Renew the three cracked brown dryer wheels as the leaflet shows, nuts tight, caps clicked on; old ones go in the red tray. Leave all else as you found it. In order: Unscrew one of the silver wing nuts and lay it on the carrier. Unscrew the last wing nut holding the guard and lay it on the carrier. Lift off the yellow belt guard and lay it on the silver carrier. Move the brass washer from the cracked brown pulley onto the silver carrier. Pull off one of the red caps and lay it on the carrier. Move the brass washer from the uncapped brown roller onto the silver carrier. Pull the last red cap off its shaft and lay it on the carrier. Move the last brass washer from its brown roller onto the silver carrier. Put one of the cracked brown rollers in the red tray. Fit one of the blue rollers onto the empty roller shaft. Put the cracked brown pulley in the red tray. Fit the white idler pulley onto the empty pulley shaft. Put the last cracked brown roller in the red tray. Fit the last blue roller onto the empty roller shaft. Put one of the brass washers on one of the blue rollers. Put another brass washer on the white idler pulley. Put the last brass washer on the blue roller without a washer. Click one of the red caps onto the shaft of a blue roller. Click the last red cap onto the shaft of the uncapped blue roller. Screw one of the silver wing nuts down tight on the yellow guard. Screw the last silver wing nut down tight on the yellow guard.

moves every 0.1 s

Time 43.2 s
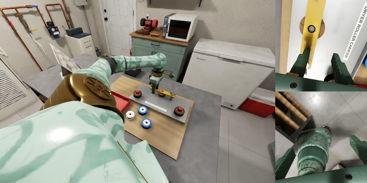C543 R593607228499600500544500410110e603558156 L531628391500600500449500414043e466564360 E564542

L496499525
L482500523
L472500514
L470500503
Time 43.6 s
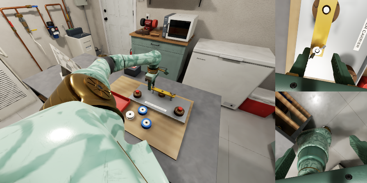C543 R593607228499600500544500410110e602558156 L523628399500600500448500414044e465563360 E564542

L478499489
L489499478
L504499474
L517499476
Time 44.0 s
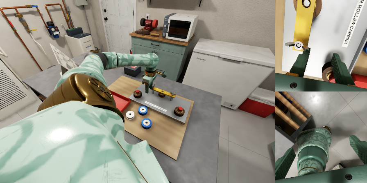C543 R593607228499600500544500410110e603558156 L521628390500600501449501414044e457558359 E564542

L527500486
L530500497
L521500512
L510500522
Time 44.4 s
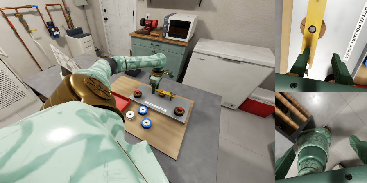C543 R593607228499600500544500410110e603558156 L531628390500600500449500414044e466564360 E564542

L494500524
L481499521
L474499512
L476500501500500500496
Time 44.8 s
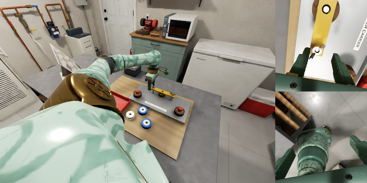C543 R593607228499600500544500410110e603558156 L524628399500600500448500414044e465563360 E564542

L499498499
L522497502
L522498503
hold
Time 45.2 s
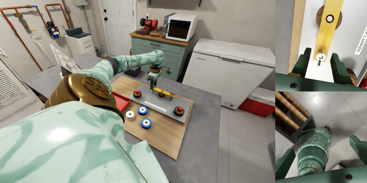C543 R593607228499600500544500410110e602558156 L529628399500600499448499414040e468565359 E564542

hold
hold
hold
hold
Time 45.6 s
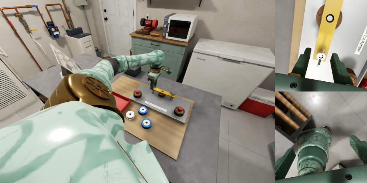C543 R593607228499600500544500410110e603558156 L529627399500600500448500414040e469565360 E564542

L500500500501503500491
L499500500501506500460
L499500500500505499500
hold
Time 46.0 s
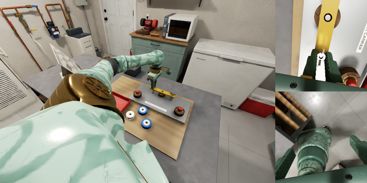C543 R593607228499600500544500410110e603558156 L529628399500600500443500418015e469565360 E564542

L500500499500500500500
L500498499
L500489500500499500500
L498479502500497500500
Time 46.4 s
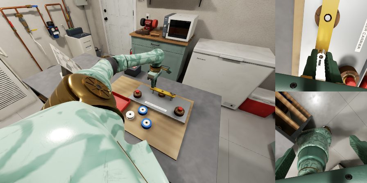C543 R593607228499600500544500410110e603558156 L529625399500600500444500417015e468564360 E564542

L493477511500492500500
L488485520499487500500
L487503524499484500500
L489520521500484500500
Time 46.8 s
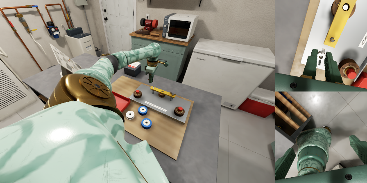C543 R593607228499600500544500410110e603558156 L524622408500600499462499408015e470562360 E564542

L492531514501484500500
L495535508501484500500
L498533504501486500500
L499528502501489500500
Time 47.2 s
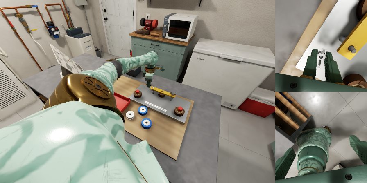C543 R593607228499600500544500410110e603558156 L522636411500600500483500401015e474568359 E564542

L499517500501493500500
hold
hold
L500499500
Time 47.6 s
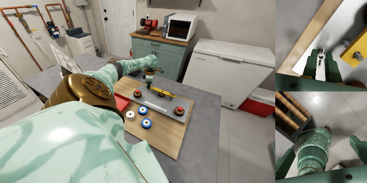C543 R593607228499600500544500410110e603558156 L522639411500600500487500401015e474570358 E564542

hold
L500500500
L500503500
L500506500
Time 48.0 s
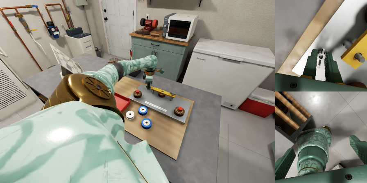C543 R593607228499600500544500410110e603558156 L522640411500600500487500401015e475570358 E564542

L500505500
L500503500500500500512
hold
hold
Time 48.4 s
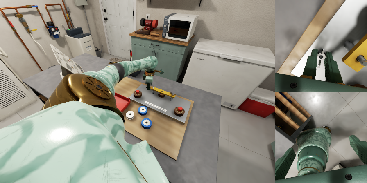C543 R593607228499600500544500410110e603558156 L522641412500600500487500401015e476571358 E564542

hold
hold
hold
L500497499
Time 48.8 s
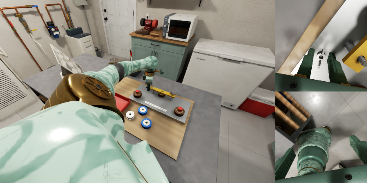C543 R593607228499600500544500410110e603558156 L522641411500600500487500401027e476571358 E564542

L500481499500502500500
L501464499500504500505e491482506
L506454494500507500500
L514453487499510500503
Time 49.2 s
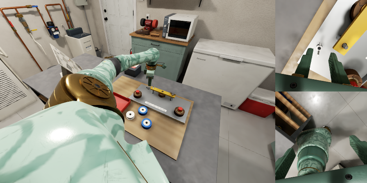C543 R593607228499600500544500410110e603558156 L524626410500600501479501402035e472565360 E564542

L526467478499511500500
L537483470500511500503
L542494465500510501500
L543497464500510501503
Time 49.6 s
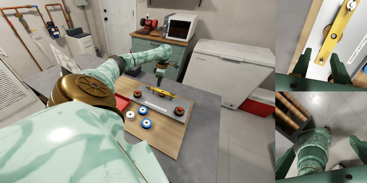C543 R593607228499600500544500410110e603558156 L540620397500600501464500407041e477564360 E564542

L543499465499511500500
L540501466499511500500
L534506471500509499500
L526510478500507499500
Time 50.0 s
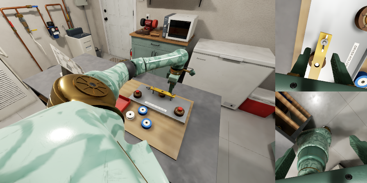C543 R593607228499600500544500410110e603558156 L555621384500600500452500412041e488568358 E564542

L513507488500504500500
L504502497500502500503
hold
hold
hold
